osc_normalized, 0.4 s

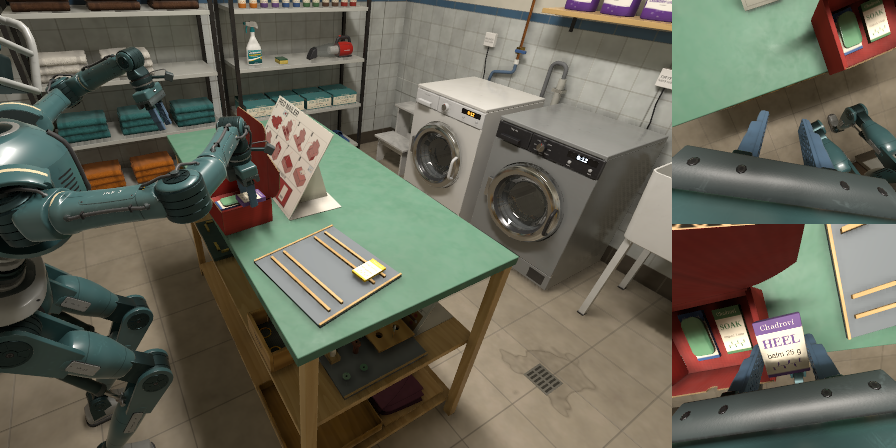R 528 -150 128, 13 0 -99, 2 -100 0, 51. L 425 287 219, 24 -15 -96, -58 -81 -2, 40. Base. Camera 190 -1054 697, 48 67 -57, 83 -56 4

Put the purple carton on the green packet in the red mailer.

[0.058, 0.595, -0.118, 0.002, 0.000, -0.027, 0.18, 0.000, 0.000, 0.000, 0.000, 0.000, 0.000, 0.27, 0.000, 0.000, 0.000]
